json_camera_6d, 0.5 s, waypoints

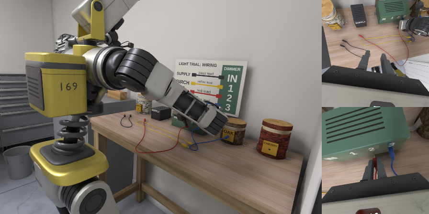R 151 99 973, 32 73 60, 74 20 -64, 11. L -163 -166 933, 40 83 40, 41 23 -88, 32. Base. Camera 352, 7 -97 -22
{"right": {"position": [0.151, 0.099, 0.973], "rotation": [0.588, -0.652, 0.479, 0.743, 0.201, -0.638], "gripper": 0.011}, "left": {"position": [-0.163, -0.166, 0.933], "rotation": [0.822, -0.514, 0.246, 0.410, 0.234, -0.882], "gripper": 0.032}, "base": [0.000, 0.000, 0.000]}

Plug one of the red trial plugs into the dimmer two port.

{"right": {"position": [0.161, 0.096, 0.985], "rotation": [0.590, -0.647, 0.483, 0.744, 0.202, -0.637], "gripper": 0.000}, "left": {"position": [-0.163, -0.166, 0.933], "rotation": [0.822, -0.514, 0.246, 0.410, 0.233, -0.882], "gripper": 0.032}, "base": [0.000, 0.000, 0.000]}
